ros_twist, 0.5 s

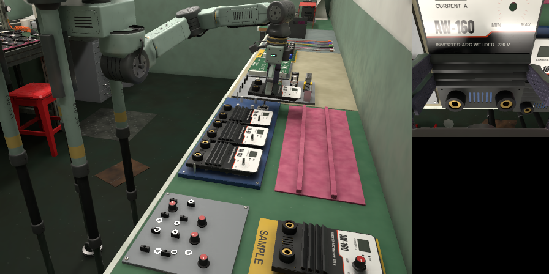R 651 211 890, -6 1 -100, 0 -100 -1, 111. Base. Camera 735 -927 1264, -24 86 -45, 96 26 0

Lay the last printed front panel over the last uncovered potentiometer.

twist: {linear: {x: -0.138, y: 0.003, z: -0.035}, angular: {x: -0.01, y: 0.06, z: 0.00}}
gripper: {position: 0.100}
cmd_vel: {linear: {x: 0.000, y: 0.000}, angular: {z: 0.000}}
